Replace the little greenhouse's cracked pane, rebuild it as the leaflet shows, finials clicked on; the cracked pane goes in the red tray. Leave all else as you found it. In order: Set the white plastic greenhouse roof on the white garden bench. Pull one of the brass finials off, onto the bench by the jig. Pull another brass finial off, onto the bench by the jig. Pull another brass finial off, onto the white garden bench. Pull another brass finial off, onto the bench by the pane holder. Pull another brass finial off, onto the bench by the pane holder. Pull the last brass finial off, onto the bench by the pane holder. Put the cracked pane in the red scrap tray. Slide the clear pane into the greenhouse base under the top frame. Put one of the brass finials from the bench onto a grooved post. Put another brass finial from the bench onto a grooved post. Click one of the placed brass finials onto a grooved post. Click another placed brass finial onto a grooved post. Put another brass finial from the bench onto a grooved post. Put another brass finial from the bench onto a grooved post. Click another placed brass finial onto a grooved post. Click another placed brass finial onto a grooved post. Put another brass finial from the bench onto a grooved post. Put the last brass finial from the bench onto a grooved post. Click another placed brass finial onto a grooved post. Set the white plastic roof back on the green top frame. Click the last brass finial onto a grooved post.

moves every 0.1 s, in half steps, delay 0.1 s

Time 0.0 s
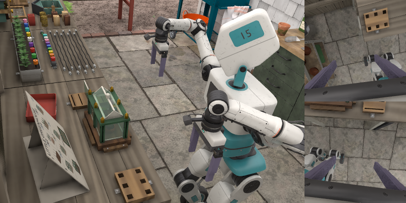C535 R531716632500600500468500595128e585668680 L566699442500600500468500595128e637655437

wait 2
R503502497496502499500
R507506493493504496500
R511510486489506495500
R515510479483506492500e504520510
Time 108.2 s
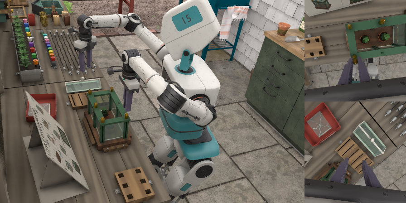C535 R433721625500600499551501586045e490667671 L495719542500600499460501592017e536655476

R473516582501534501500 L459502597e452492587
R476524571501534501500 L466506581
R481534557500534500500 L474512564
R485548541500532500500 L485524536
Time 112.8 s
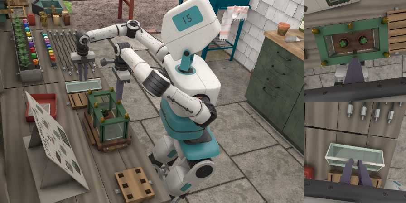C535 R426756649500600500592500539018e491682683 L485724565498600501460499591000e522655499

R497450500 L503486497499500496540
R499420499 L508466486499500499540
R500400500 L518454470500500500540e527478476
R501392499 L533466446500500500540
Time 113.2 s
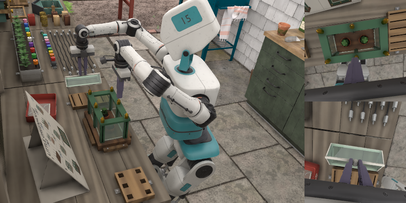C535 R425743649500600500592500539018e492679683 L486719563500600500460500591000e523655498

R501394496e503456477 L543482424500500500540
R505396486500500500500e502454472 L550490414500500500540
R512400476e501458470 L551490413499500499540
R518422464500490500500e502466475 L551490413499500499540
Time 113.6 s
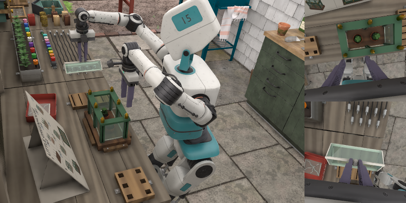C535 R426719647500600500592500539018e493670678 L496715546499600500460500591078e533652484

R522444457500478500500 L551490413499500499540
R525464452500470500500 L553490412499500499522
R526476447500466500500 L550490412e570528434
R529486442500464500500 L548492416e570528442
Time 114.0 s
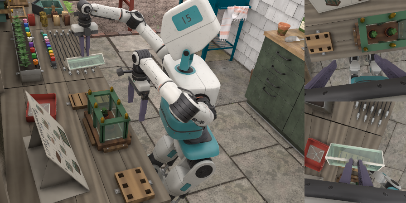C535 R431708637500600500584500555018e493664673 L508713527499600500460499592128e547657467

R530492437500464500500 L544492423
R532494433500466500500 L535492442
R534498430499466499500 L522494460
R536500432499466499500 L511498480
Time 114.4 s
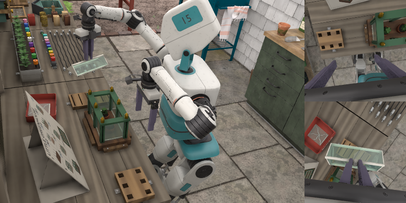C535 R439706623499600500566500575018e493662670 L517711512499600500460499592128e561663456

R536500432500464500500e495488476
R534500430500464500500e497486472
R534498430499466499500e494488469 L500500500
R534498430499466499500
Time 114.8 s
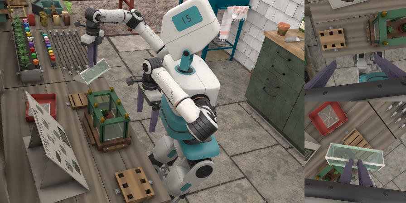C535 R447706608499600500543500590018e492660665 L518711511500600500460500592128e562665455

R534498430500466500500
R534498430500466500500
R534498430500466500500
R534498430500464500500
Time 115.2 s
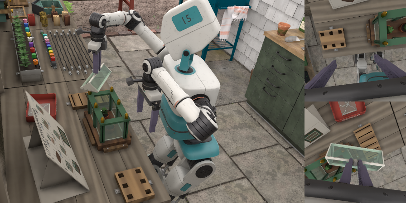C535 R455706592500600500517500598018e490658657 L518711511500600500460500591128e562665455

R534498430499464499500e495490456
R534498430499466499500e498490453
R536498432500466500500
R534500430500466500500
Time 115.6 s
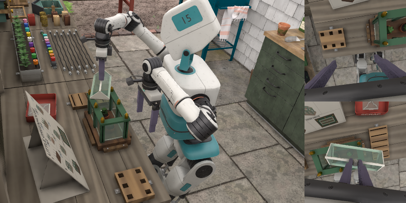C535 R463706577500600500490500600018e489656646 L518711511500600499460501591128e562665455

R533498432499466501500
R530498440499470501500
R525500452500476500500
R515502470499484499500
